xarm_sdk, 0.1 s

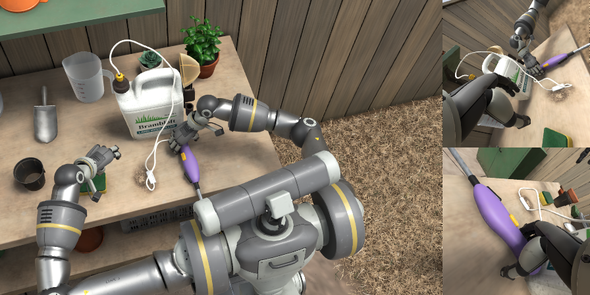R 606 91 17, 16 -10 -98, -28 95 -14, 64, tips 12 2 104, 18 82 104, 4 76 105, -11 77 102, -23 80 90. L 511 350 183, 30 -8 -95, -54 81 -24, 50, tips 12 -8 105, 20 -71 105, 5 -70 106, -8 -34 55, -18 -33 50. Camera -242 321 1556, 46 -19 -87, -29 -96 6
right.set_servo_cartesian([606.0, 91.0, 17.5, -172.0, 7.3, -162.7])
right.set_gripper_position(680)
right.move_thumb(12.0, 2.1, 104.1)
right.move_index(18.2, 82.0, 103.9)
right.move_middle(3.5, 76.3, 104.7)
right.move_ring(-10.6, 76.5, 101.8)
right.move_little(-22.8, 79.6, 89.9)
left.set_servo_cartesian([510.5, 350.1, 183.4, -166.0, 11.4, -143.3])
left.set_gripper_position(525)
left.move_thumb(12.3, -8.1, 104.7)
left.move_index(20.1, -70.5, 105.4)
left.move_middle(4.9, -70.3, 105.5)
left.move_ring(-8.2, -33.9, 55.2)
left.move_little(-18.3, -32.7, 49.8)

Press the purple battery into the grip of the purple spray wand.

right.set_servo_cartesian([606.0, 90.9, 19.5, -171.9, 7.4, -162.7])
right.set_gripper_position(652)
right.move_thumb(13.0, 2.8, 104.1)
right.move_index(18.2, 77.0, 104.9)
right.move_middle(3.4, 76.7, 104.6)
right.move_ring(-10.7, 76.9, 102.3)
right.move_little(-22.8, 78.6, 90.0)
left.set_servo_cartesian([510.3, 350.2, 183.9, -166.0, 11.5, -143.3])
left.set_gripper_position(524)
left.move_thumb(12.3, -7.9, 104.7)
left.move_index(20.1, -70.7, 105.4)
left.move_middle(4.8, -70.0, 105.5)
left.move_ring(-8.2, -33.9, 55.3)
left.move_little(-18.1, -32.7, 49.2)
